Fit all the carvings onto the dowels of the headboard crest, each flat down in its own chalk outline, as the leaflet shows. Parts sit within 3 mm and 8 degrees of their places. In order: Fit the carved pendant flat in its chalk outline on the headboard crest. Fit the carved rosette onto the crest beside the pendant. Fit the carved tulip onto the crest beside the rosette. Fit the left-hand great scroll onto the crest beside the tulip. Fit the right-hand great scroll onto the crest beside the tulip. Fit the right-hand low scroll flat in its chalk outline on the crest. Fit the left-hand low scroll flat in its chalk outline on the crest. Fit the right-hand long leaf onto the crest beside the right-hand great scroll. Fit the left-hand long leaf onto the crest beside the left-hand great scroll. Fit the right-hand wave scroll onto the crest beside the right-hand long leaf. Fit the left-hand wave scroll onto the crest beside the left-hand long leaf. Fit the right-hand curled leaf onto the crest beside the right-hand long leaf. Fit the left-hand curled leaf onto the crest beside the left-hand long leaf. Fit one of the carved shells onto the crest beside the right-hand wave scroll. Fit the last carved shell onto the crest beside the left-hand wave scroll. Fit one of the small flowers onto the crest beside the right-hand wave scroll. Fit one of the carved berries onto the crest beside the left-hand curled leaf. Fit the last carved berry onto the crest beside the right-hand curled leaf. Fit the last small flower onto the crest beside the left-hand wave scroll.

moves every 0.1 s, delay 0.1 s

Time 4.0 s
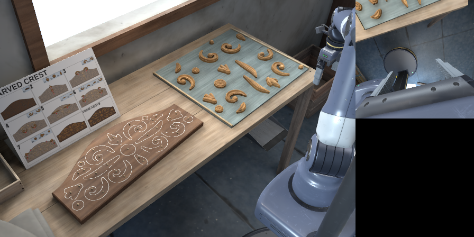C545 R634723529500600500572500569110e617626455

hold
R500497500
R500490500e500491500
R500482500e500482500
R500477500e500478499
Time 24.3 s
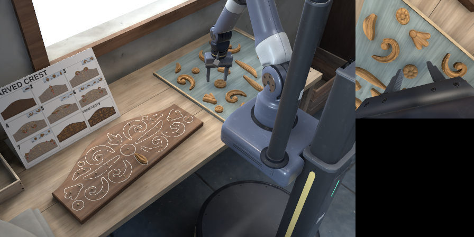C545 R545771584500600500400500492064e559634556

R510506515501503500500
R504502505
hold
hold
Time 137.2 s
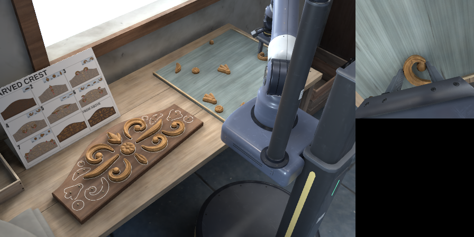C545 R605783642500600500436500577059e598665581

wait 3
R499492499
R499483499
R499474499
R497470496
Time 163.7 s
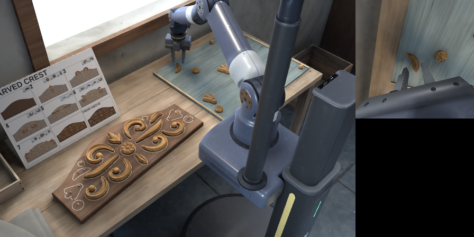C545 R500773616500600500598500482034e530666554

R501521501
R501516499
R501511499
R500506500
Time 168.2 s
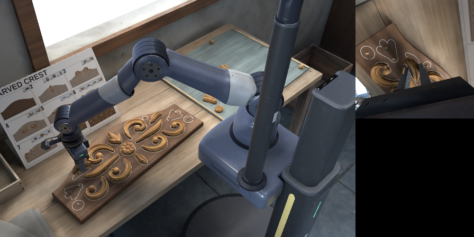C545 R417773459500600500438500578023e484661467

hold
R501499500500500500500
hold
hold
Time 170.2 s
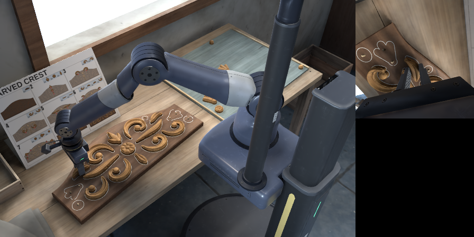C545 R417777460499600500437500578023e482664467

R501504500
R501503500
hold
hold
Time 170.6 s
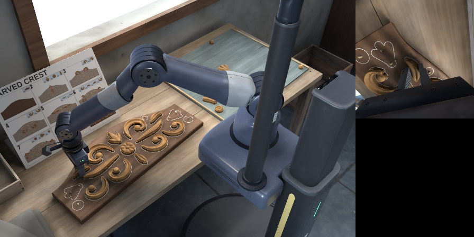C545 R417779460499600500437500578023e482665467

R501499500
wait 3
R501499500500500500510
R501499500500500500505
hold
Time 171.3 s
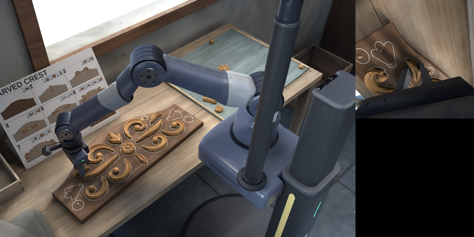C545 R417779460500600500437500578032e482665467

hold
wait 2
R501494501
R502489501
R502482501
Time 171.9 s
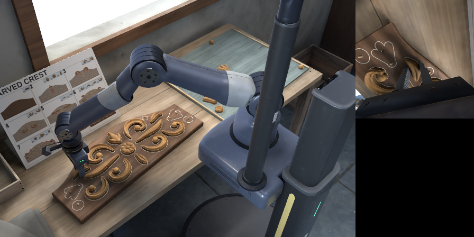C545 R417777460500600500437500578028e483664467

R504478503500500500540
R513479513500500501540
R524485525500500500540
R534492537500499500536
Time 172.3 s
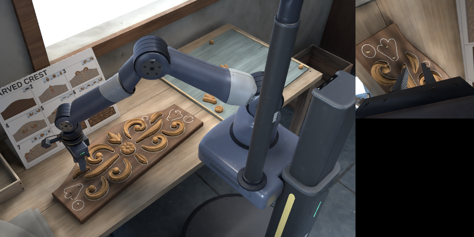C545 R420769464499600500437499578046e487654471

R542497544
R545499547
R544500547
R544500547
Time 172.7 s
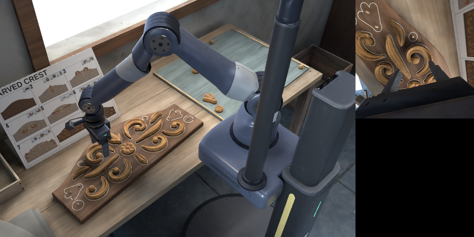C545 R438768483499600500437499577078e494643482

R545500548
R545500548
R545499548
R545499548500499499500
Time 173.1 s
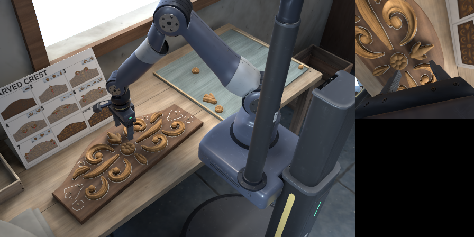C545 R457768504499600500437499577078e502636495

R545500548
R545500548
R545499548
R545499548
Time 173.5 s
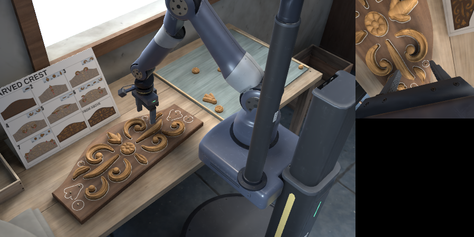C545 R476768526499600499436500577078e511633509

R546500548
R545500548
R544499548501499500500
R545499549
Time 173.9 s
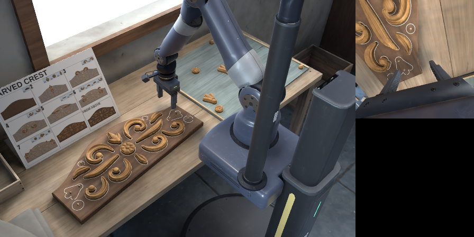C545 R495768547499600499436500577078e523633523

R545500548
R544500548
R544499548
R544499548
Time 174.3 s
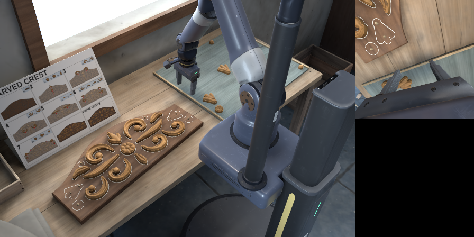C545 R514768568499600500435500576078e536635535

R544500547500499499500
R544500548
R544500547
R545501548
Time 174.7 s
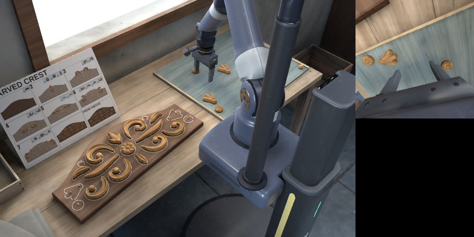C545 R533768590500600499435500576078e549641545

R544504547
R540507542
R533509535
R522508523
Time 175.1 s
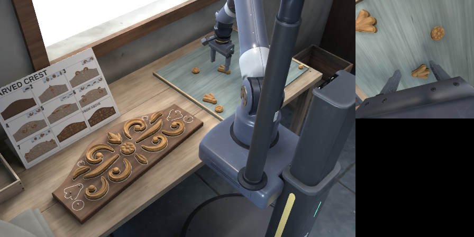C545 R551771609500600499435500576078e559651554

R511506512
R503502503
R501500500
hold
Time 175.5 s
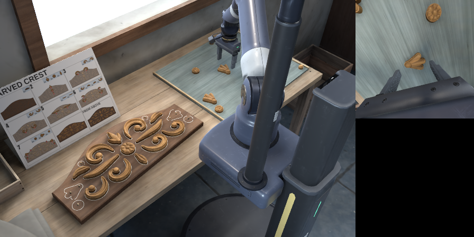C545 R555773614500600500435500576078e560653556

hold
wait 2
R499500498
hold
R499499498
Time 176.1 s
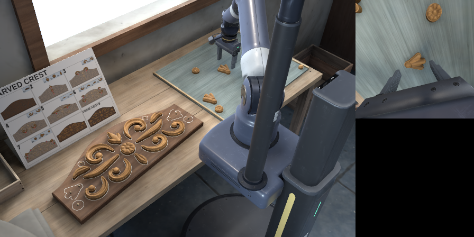C545 R555773614500600500435500576078e560653556

hold
hold
hold
R499509500
R499518500
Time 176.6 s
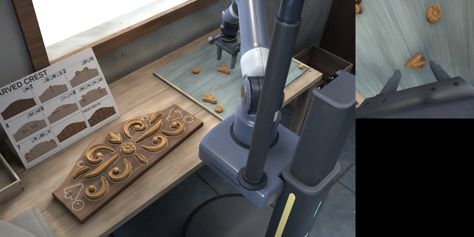C545 R555775614500600500435500576078e560654556

R499520499
R500515500501501500500
R500510499
R500506499
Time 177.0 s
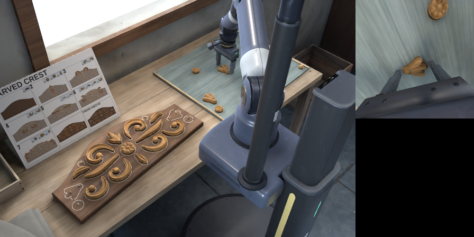C545 R554782614500600500435500576078e560659558

R500503499
hold
hold
R500499499500500500460
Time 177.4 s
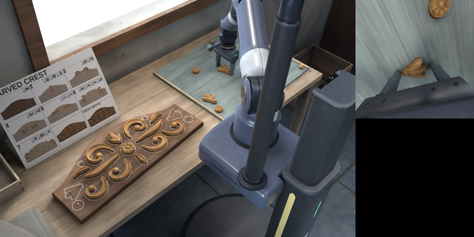C545 R554783614500600500435500576078e560660559

R500499499500500500460
R500499499500500501460
R500499499500500501490
R501499499500500500490
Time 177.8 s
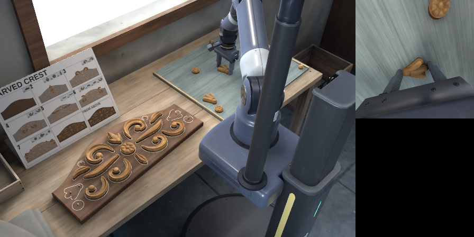C545 R554783614499600500435500576067e560660559

R501499500500500500490
R500499500
hold
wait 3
R500492499
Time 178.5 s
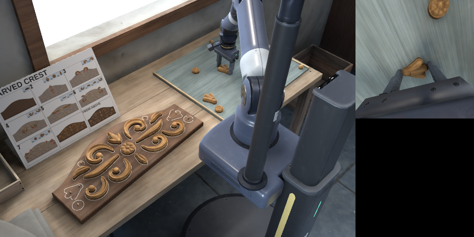C545 R554783614499600500435500576067e560660559

R500484499
R500475498
R498470496500501500500
R491472486500506499500
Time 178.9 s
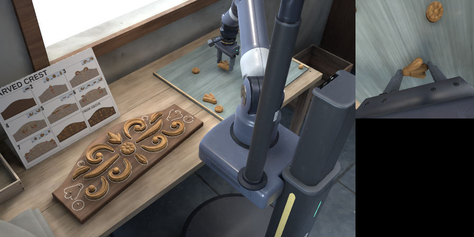C545 R554773614499600500436499577067e560653555

R482480474500512499500
R473490463500518500500
R468496455500522500500
R466499452500523500500
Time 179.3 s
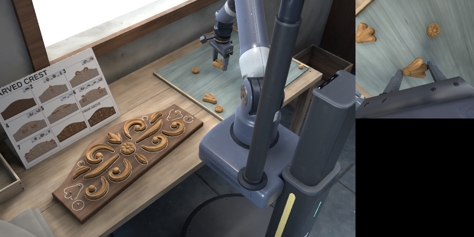C545 R543768599500600501457500590067e553642547

R464500451500524500500
R465500452499524501500
R465500451499524501500
R465500450500525500500
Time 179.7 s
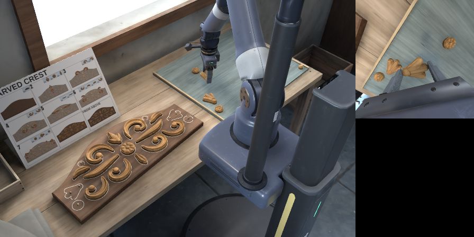C545 R528768577500600500492500600067e543635538

R465499452500524500500
R465499452499524500500
R465500452499524500500
R465502452500524501500
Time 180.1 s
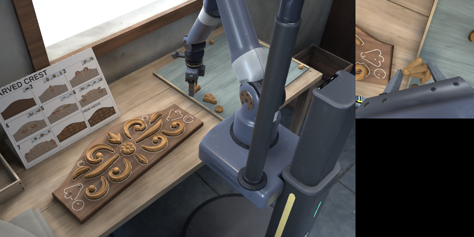C545 R513768556501600500528500596067e532631528

R466505453500524501500
R468508456499522501500
R473510462499519500500
R483509476500512500500
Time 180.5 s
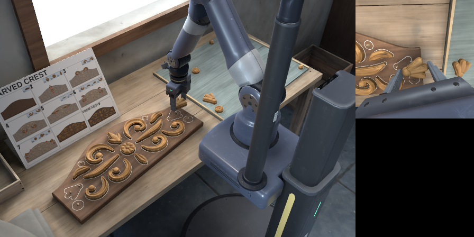C545 R500771537500600500558500582067e520632518

R491506488500506501500
R497503496
R500501499500501500500
hold
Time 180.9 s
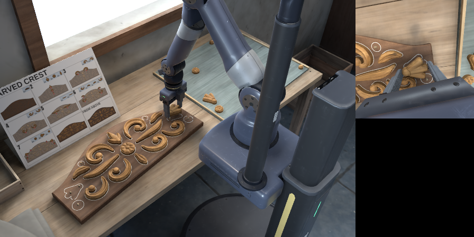C545 R497773533500600500562500578067e517633517

hold
hold
R501499500
R502499501
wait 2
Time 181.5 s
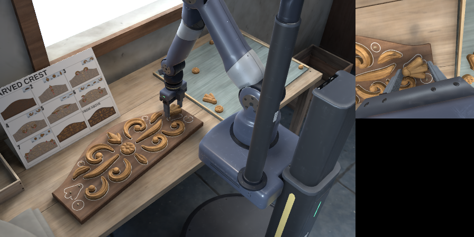C545 R497773534500600500562500578067e517633517

hold
R501501500
R500503500500500501500
R500504500
R500505500501500501500
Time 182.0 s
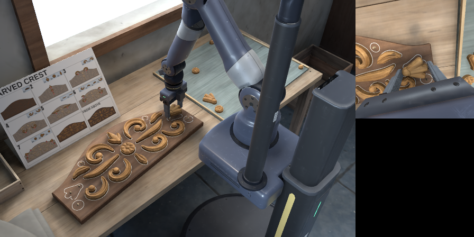C545 R497774534500600500562500578067e517634518

R500505500
R501505499
R501505499
R501505500
